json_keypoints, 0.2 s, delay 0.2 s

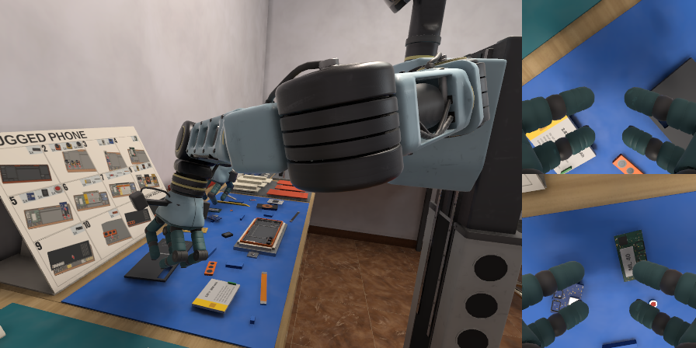R 559 -117 38, 24 -4 -97, -15 -99 0, 33, tips 19 -25 109, 19 25 109, -19 24 110, -19 -25 109. L 477 298 55, 16 22 -96, 81 -58 0, 20, tips 19 18 109, 19 -18 109, -19 -19 109, -19 19 109. Base. Camera 238 708 326, 20 -96 -21, -97 -21 6
{"right": {"points": [530.0, -113.0, 154.6, 563.2, -91.1, 38.3, 555.1, -143.8, 38.3], "thumb": [18.6, -24.9, 109.2], "index": [18.6, 24.6, 109.2], "middle": [-18.6, 24.5, 109.6], "ring": [-18.6, -24.6, 109.3]}, "left": {"points": [458.6, 272.3, 170.1, 493.7, 286.7, 54.5, 460.9, 310.0, 54.5], "thumb": [18.6, 18.4, 108.9], "index": [18.6, -18.1, 108.9], "middle": [-18.6, -18.9, 109.2], "ring": [-18.6, 18.9, 109.4]}, "base": [0.0, 0.0, 0.000]}

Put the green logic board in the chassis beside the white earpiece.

{"right": {"points": [560.9, -149.8, 142.6, 589.7, -120.0, 26.9, 594.8, -172.8, 26.8], "index": [18.6, 24.3, 109.2], "middle": [-18.6, 24.3, 109.4], "ring": [-18.6, -24.2, 109.2]}, "left": {"points": [458.6, 272.5, 170.1, 493.6, 286.9, 54.4, 461.0, 310.0, 54.4], "thumb": [18.6, 18.4, 108.8], "index": [18.6, -17.7, 108.8], "middle": [-18.6, -19.4, 109.6], "ring": [-18.6, 18.6, 109.3]}, "base": [0.0, -0.1, 0.000]}
